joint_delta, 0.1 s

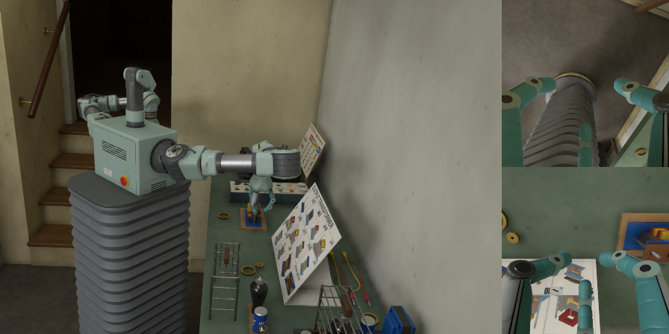R joints 119 68 -126 130 -115 91 -162, 359 -332 1002, 0 0 -100, 97 24 0, 40, tips 0 -28 147, 24 14 147, -24 14 147. L joints 92 74 -83 116 -127 120 1, 398 400 1050, 1 0 -100, 100 0 1, 81, tips 0 48 146, 42 -25 146, -42 -24 147. Torso joints 417. Base. Camera -877 -1258 1779, 73 58 -36, 64 -76 8

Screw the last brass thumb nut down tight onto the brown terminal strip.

R500500500499500500500499t500500500i500500500m499500500 L500499500500500500500499t500500500i500500500m500500500 B493508436
